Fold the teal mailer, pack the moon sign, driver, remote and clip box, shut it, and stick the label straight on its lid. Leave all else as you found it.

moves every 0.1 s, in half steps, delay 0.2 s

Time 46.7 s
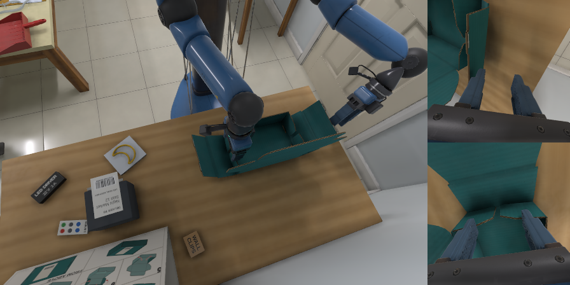C569 R522655304501600498473502596072e482594373 L606650323458583464582552523044e585596409

L430508475491494501500
L422506473488494501500
L424510474490494499500
L433514475491492497500
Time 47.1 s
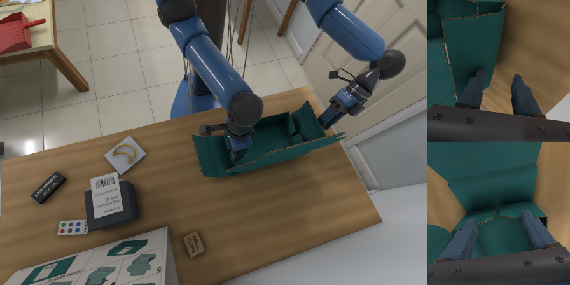C569 R522655304501600498473502596072e482594373 L593650320459581458581554523044e580598413

L442522479492492491500
L456526481493494483500
L472522483497496473500
L487516487501496466500
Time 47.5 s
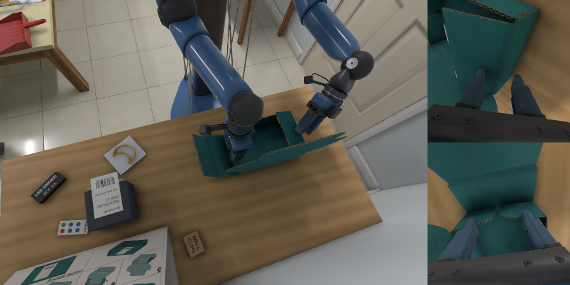C569 R522655304501600498473502596072e482594373 L579652316466579450583551523043e574600419

L497514488503496462500
L499516488503498462500
L501520487502498463500
L503526486500498464500
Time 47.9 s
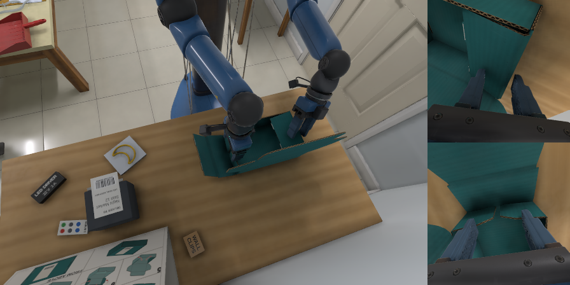C569 R522655304501600498473502596072e482594373 L576655315488585449592528526044e570601422

L502532489502498467500
L502538492505500475500
L501538494504500485500
L501536494
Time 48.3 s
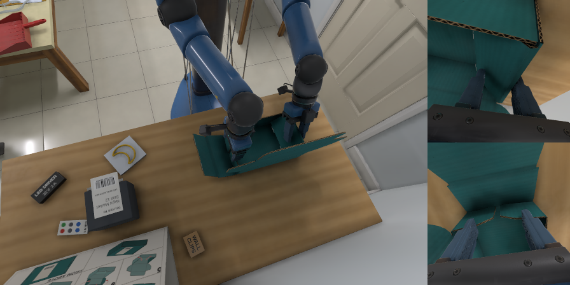C569 R522655304501600498473502596072e482594373 L576659313510585449596504527044e568601422

L501530494
L504522495503500501490
L507512496501500502482
L511508498500500500490
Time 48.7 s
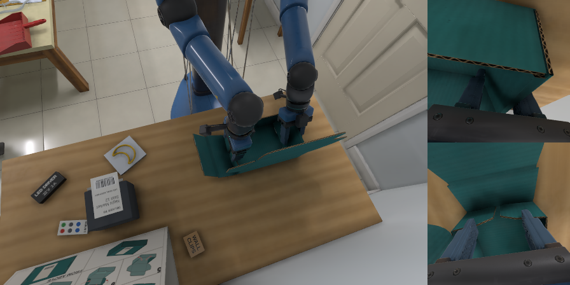C569 R522655304501600498473502596072e482594373 L576666314514586450596500527044e568600420

L513506498502500499490
L511504498503500501490
L511504498502500499490
L511506498502500499490
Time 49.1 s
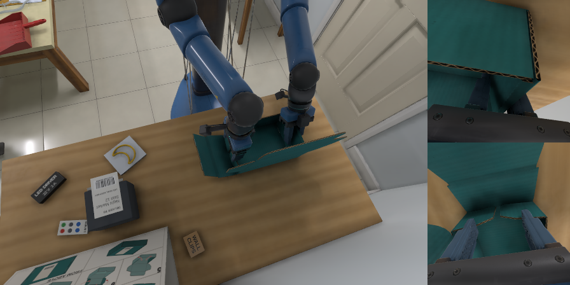C569 R522655304501600498473502596072e482594373 L578666314513585450596501527028e568600421

L507504496502500499466
hold
hold
hold
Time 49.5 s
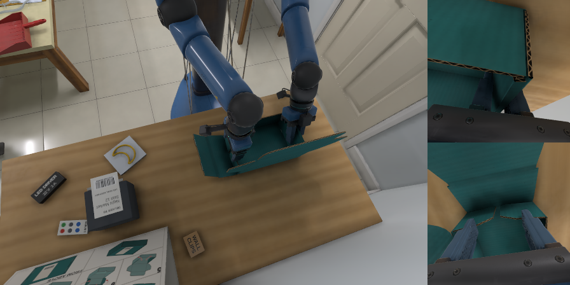C569 R522655303501600498473502596072e482594373 L579665314512585449596502527021e568600422

hold
hold
hold
L501520494502500496508
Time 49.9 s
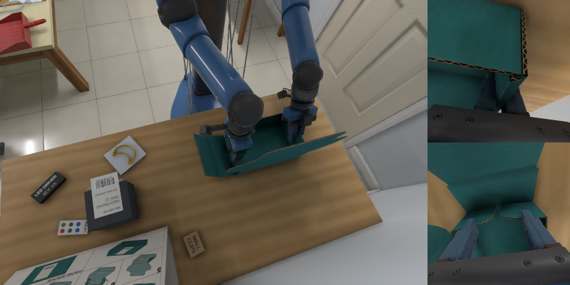C569 R522655303501600498473502596072e482594373 L579666315513585450596502527015e568600422

L502534496
L502546496
L502556496
L502564496
L501550494503500501508
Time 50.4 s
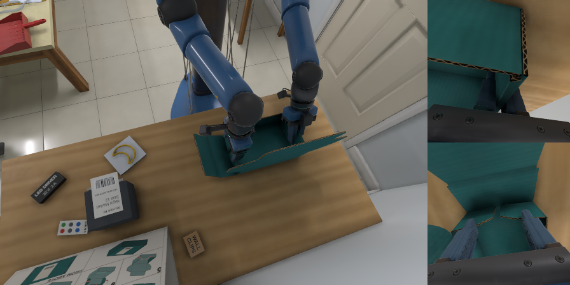C569 R522655303501600498473502596072e482594372 L579666315513585449596501527015e568600421

hold
L503542493
hold
hold
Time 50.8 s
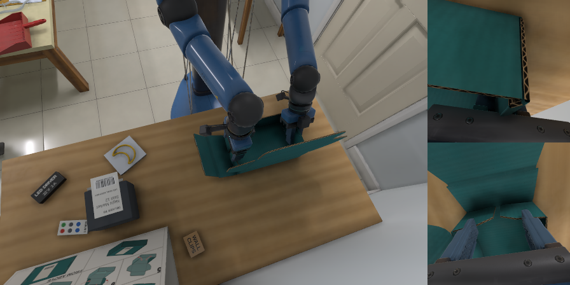C569 R522655304501600498473502596072e482594372 L579669315513586451596501527016e568600419

L502544492
L502546492
hold
L502546492496500498500
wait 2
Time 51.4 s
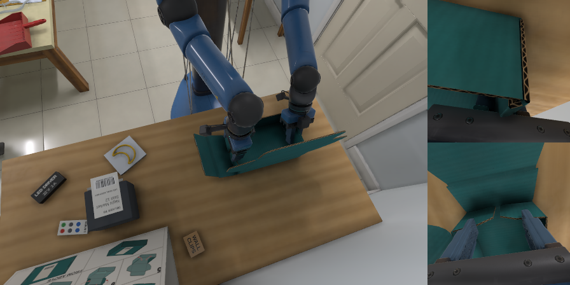C569 R522655304501600499473502596072e482594372 L579669315513587452596500527015e569600419

hold
L502548492
hold
hold
hold
L503550491
hold
hold
hold
hold
L502550492496500498506
hold
hold
hold
L502550492494500499506
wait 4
L502530492496500498490
L502512492
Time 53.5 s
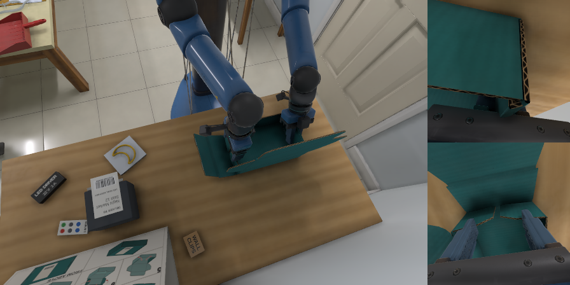C569 R522655304501600499473502596072e482594372 L579670315513587452596500527015e569600419

L499500491
L498490489
L495488489
L495494489493502500500
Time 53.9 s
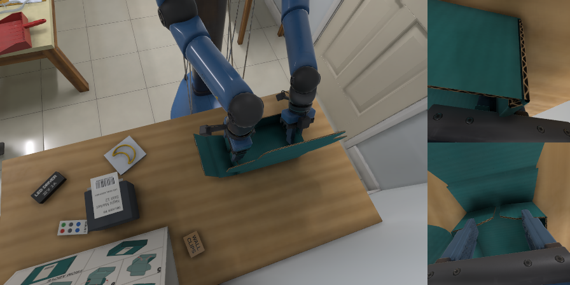C569 R522655303501600499473502596072e482595373 L579669315515587453596499528013e568600420

hold
hold
hold
L498506489492502503508
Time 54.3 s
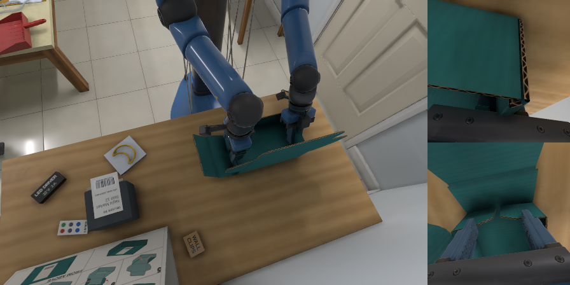C569 R522655303500600498473502596072e482594373 L579668315515587453596498528013e568600420

L499514491
L499520491
L499526491
L501532490
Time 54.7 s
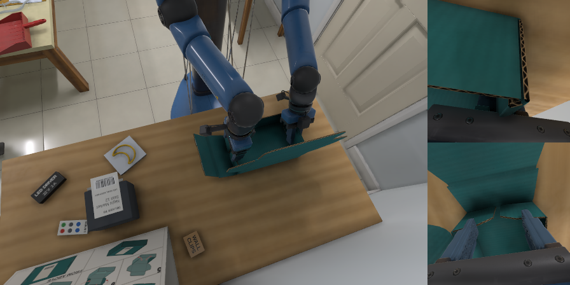C569 R522655303501600498473502596072e482594373 L580670315514587453596500528013e568600419

L502536492494500499508
L502538492
hold
hold
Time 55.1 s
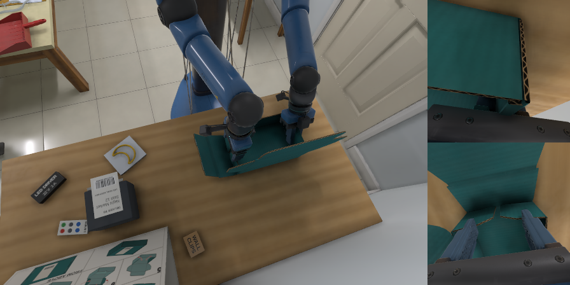C569 R522655303501600498473502596072e482594372 L579670315514587453596500527014e569600419

hold
R497490495504506502497 L502528492494500499490
R492452491504512502494 L502518492
R493444486500522500500 L500516493
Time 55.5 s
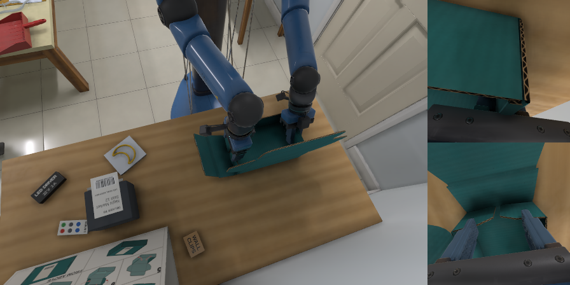C569 R522655304501600499474501596073e482594372 L579670315514587453596500527014e568600419

R492462491500532500490
R491476497500536500500
R489480498500536500497
R489484498503536501500
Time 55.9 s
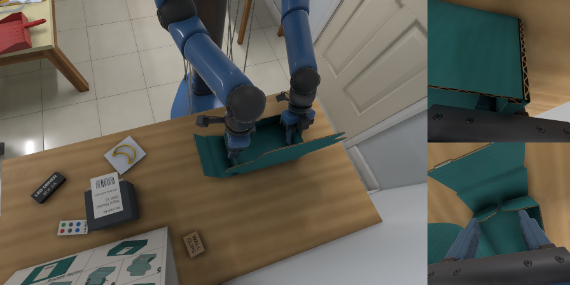C569 R519644302500600499496501600063e481594372 L579670314514587453596500527013e568600419

R489486495503538501497
R491486494500536500500 L502516499
R491486497500536500496
R489486498502536499500
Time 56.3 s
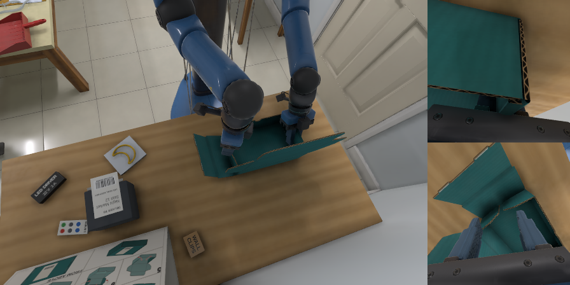C569 R517640302500600500521500598057e481594372 L579670314513587453596500527013e568600419

R487488494502536499497
R483492492502536496500
R480494492503534491497
R478498488504532488500
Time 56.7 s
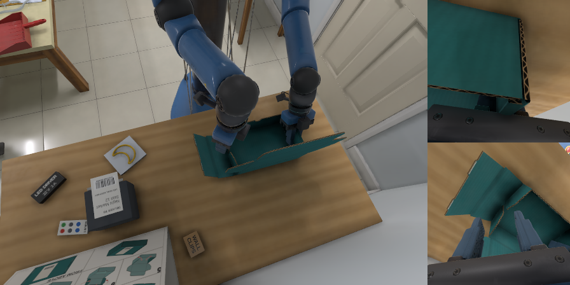C569 R514637301502600500550499586050e479594372 L579670314513587453596500527013e568600419

R473502485504532485496
R470504484505532482500
R470504484505530482497
R469506482505530482500
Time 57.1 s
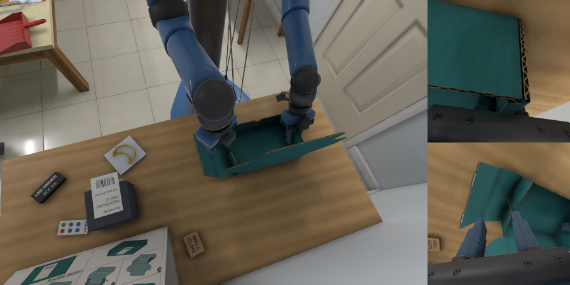C569 R508636299512599502567491573043e476595372 L579670314513587453596500527013e568600419

R469506482505530482496
R469504482505530482500
R469504482505530482497
R469506482505530482500
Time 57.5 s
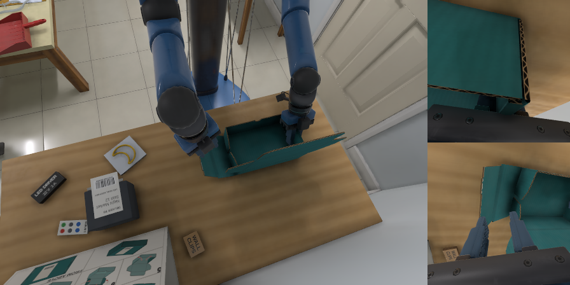C569 R501637296526596501580478555036e471596372 L579670314513587453596500527013e568600419

R469510482505530482497
R468524481504530481500
R465544480504528481500
R467570483503518483500
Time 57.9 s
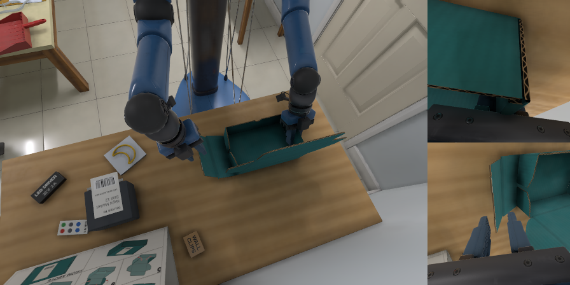C569 R494638292539592497587464534030e467596373 L579670314513587453596500527013e568600419

R479582490500508486508
R519550504497504488500
R559508516496502491514
R576488519496502491500
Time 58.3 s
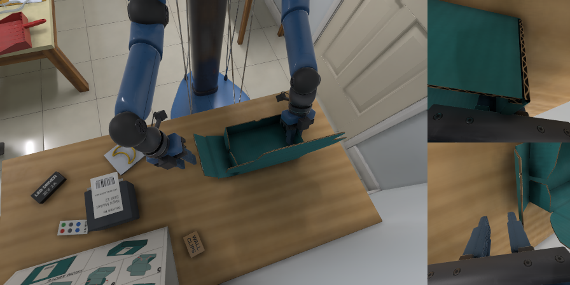C569 R490653290552585492584451523034e463597374 L579670314514587453596500527013e568600419

R578488520496504491500
R581494520493506490500
R582500522490506492500
R577506521489508495500
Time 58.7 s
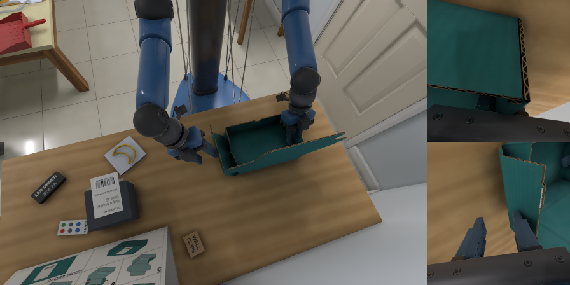C569 R505651294556582488582447523044e466598380 L579670314513587453596500527013e568600419

R570510518491508497497
R559518513488506503500
R547522509485506513500
R529520504484504523500
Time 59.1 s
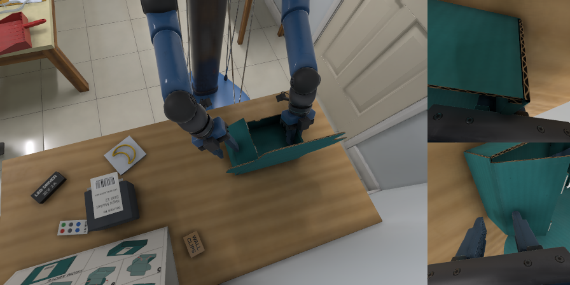C569 R522652299557579477582447523044e468600389 L579670314513587453596500527013e568600419

R516516499484504530500
R508512494482504534500
R506512494482502534500
R503516493481502532500
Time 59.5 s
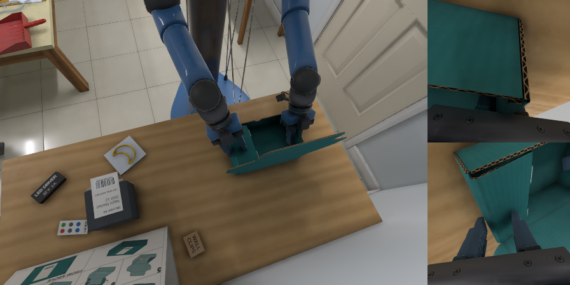C569 R527655300542584466590465525041e469601392 L579670314514587453596500527013e568600419

R503524491480502531500
R503532493483502528500
R501536494491500526500
R501536497
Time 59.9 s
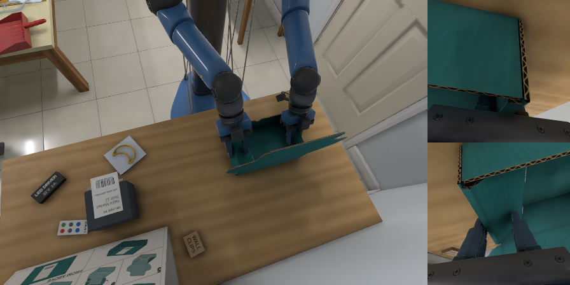C569 R528658299522585453596490527041e471601393 L579670314514587453596500527013e568600419

R501534497501500504500
R500530500
R501520497501500502485
R496512498
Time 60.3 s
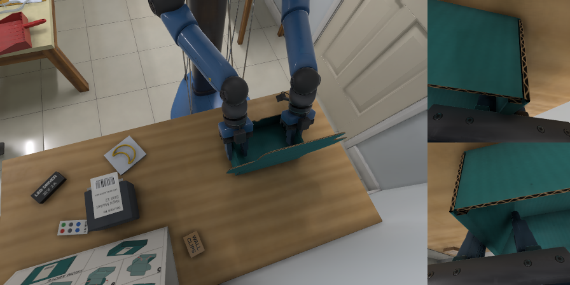C569 R527665299515586450596500527042e473600392 L579670314514587453596500527013e568600419

R492506498500500500490
R488504496500500500490
R487502494500500500460
R490502492
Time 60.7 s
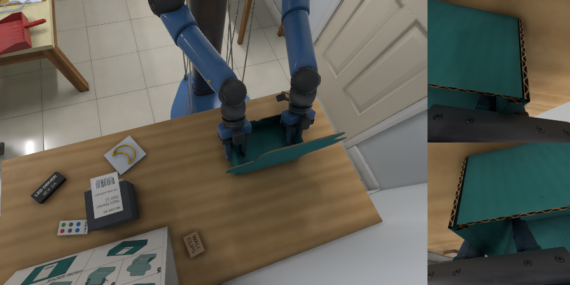C569 R526666299514586450596500527034e473600392 L579670314513587453596500527013e568600419

R493502493
hold
R496506498
hold
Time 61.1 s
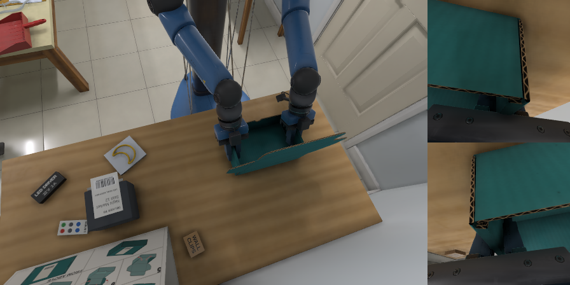C569 R524666299517585451596497528016e472600393 L579670314513587453596500527013e568600419

hold
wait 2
R501518497501500504508
R501530497
R499542498
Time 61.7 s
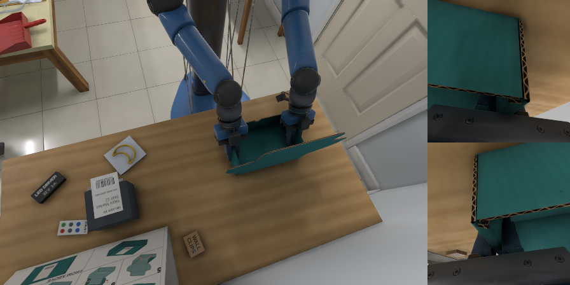C569 R524666299516586451596498527015e472600392 L579670314513587453596500527013e568600419

R499552498499500503508
R499550498
R499546498
R498544497
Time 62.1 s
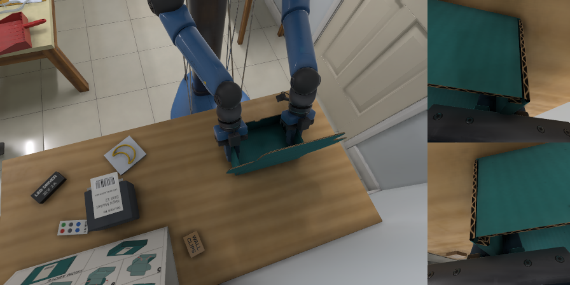C569 R524669299515586450596499527016e472600391 L579670314513587453596500527013e568600418

hold
hold
R499544496
R499546496
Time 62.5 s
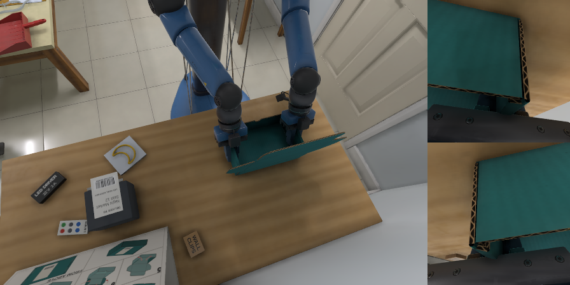C569 R524669299515586452596499528015e473600391 L579670314514587453596500527013e568600418

hold
R499546496
hold
hold
R498546494496502501506
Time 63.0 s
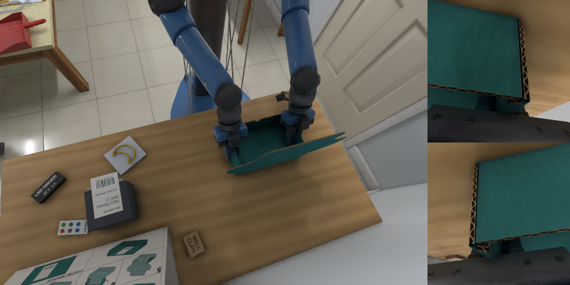C569 R524669299515587452596499528015e473600390 L579670314514587453596500528013e568600418

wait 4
R499546496496500501506
hold
hold
hold
R499548496
hold
hold
hold
R499530496496502501490
R499514496
R502502496
R504492495
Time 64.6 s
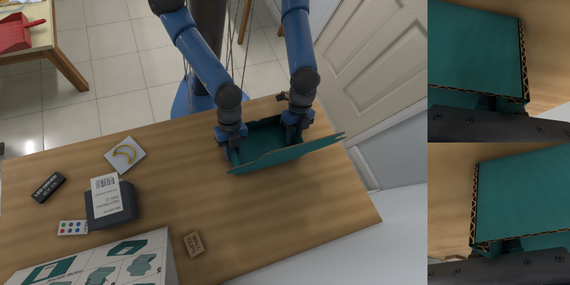C569 R524669299514587452596499528015e473600391 L579670314514587453596500528013e568600418

R507490496494500499494
R505492497494500499494
R505496497495500496494
hold
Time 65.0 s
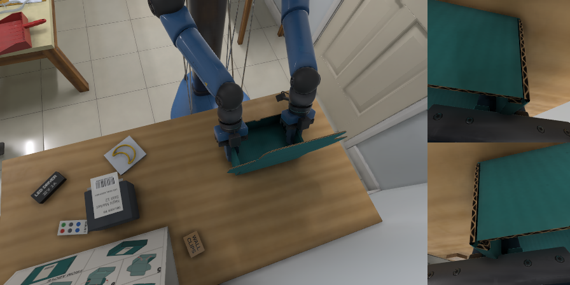C569 R524669299513587452596501527013e473600391 L579669314513587452596500528013e568600420

hold
hold
hold
hold
hold
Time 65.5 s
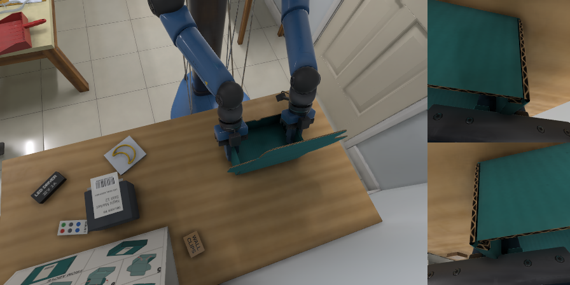C569 R524668299513587451596501527013e472600392 L579669314513587452596501527013e568600420

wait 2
R504506495498500497508
R504514495
R502522496
R501528497496500498508
R501534497
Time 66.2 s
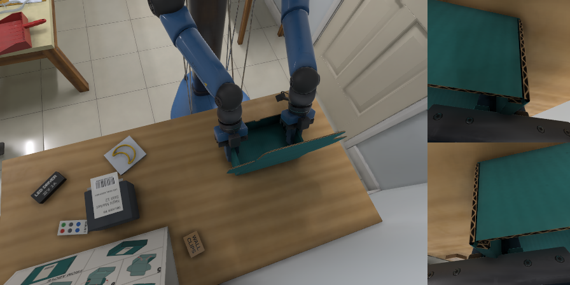C569 R524669299514587452596500527014e473600391 L579670314514587453596500528013e568600419

R499540498
hold
hold
hold
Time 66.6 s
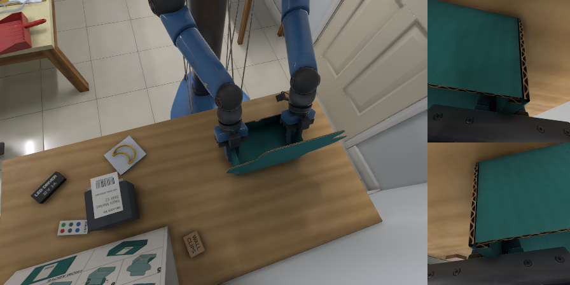C569 R524669299514587452596500527014e473600390 L579670314514587453596500528013e568600418

hold
R501528497494500499514 L501514497494502499515
R501516497 L502512496
R501508497 L502506496
R501502497 L501500497
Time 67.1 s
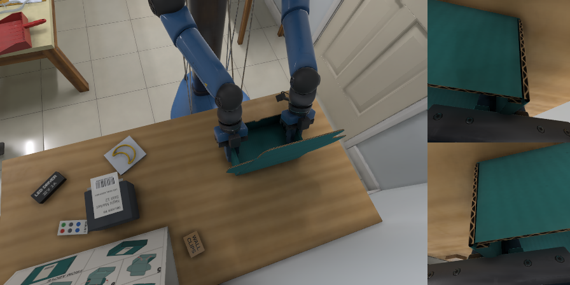C569 R524669299514587452596500527014e473600390 L579670314514587453596500528013e568600419

R501498497 L501494497
R501488497 L501486497
R500454500 L501454497
R498416501 L499422498
